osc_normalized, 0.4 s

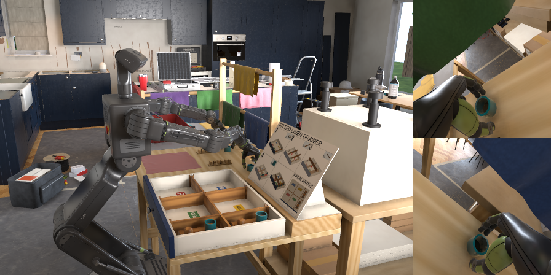R 661 -23 30, 0 0 -100, 100 0 0, 57, tips 15 11 125, 24 83 126, 7 84 126, -10 40 66, -22 39 60. L 680 319 30, 0 0 -100, -100 -1 0, 58, tips 15 -11 124, 23 -83 125, 6 -83 125, -10 -40 66, -21 -39 59. Base. Camera -242 -1624 717, 36 89 -28, 93 -37 0

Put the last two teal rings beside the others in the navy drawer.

[0.000, 0.000, 0.000, 0.000, 0.000, 0.000, 0.15, 0.000, 0.036, 0.000, 0.000, -0.042, 0.000, 0.000, -0.049, 0.000, 0.000, 0.000, 0.000, 0.000, 0.000, 0.000, 0.000, 0.000, 0.000, 0.000, 0.000, 0.000, 0.16, 0.000, -0.038, 0.000, 0.000, 0.042, 0.000, 0.000, 0.042, 0.000, 0.000, 0.000, 0.000, 0.000, 0.000, 0.000, 0.000, 0.000, 0.000]
